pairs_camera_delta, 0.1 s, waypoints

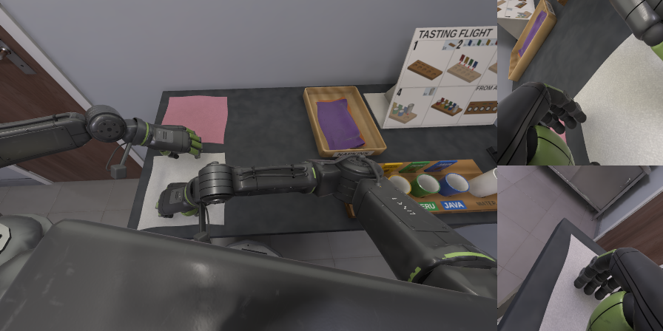R -184 133 524, -9 45 89, -100 -4 -8, 54, tips 14 9 124, 21 78 125, 4 78 125, -13 79 122, -28 81 109. L -193 -32 585, 2 26 97, -100 8 0, 49, tips 15 -15 124, 21 -78 125, 4 -79 125, -13 -80 121, -28 -81 109. Base. Head 10 60. Camera 538, 0 -50 -87

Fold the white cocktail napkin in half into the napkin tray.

R: position x=-6 y=+2 z=+4 rotation rx=+0.0 ry=-0.5 rz=+0.3 grip=-14 thumb thumb_x=+1 thumb_y=+10 thumb_z=+0 index index_x=+0 index_y=+0 index_z=+0 middle middle_x=+0 middle_y=+0 middle_z=+0 ring ring_x=+0 ring_y=+1 ring_z=+0 little little_x=+0 little_y=+0 little_z=+0 | L: position x=+0 y=+0 z=+0 grip=-1 thumb thumb_x=+0 thumb_y=+0 thumb_z=+0 index index_x=+0 index_y=+0 index_z=+0 middle middle_x=+0 middle_y=+0 middle_z=+0 ring ring_x=+0 ring_y=+0 ring_z=+0 little little_x=+0 little_y=+0 little_z=+0 | base forward=+0 left=-1 turn_left=+0.0 | head pan=-0.9 tilt=-0.3
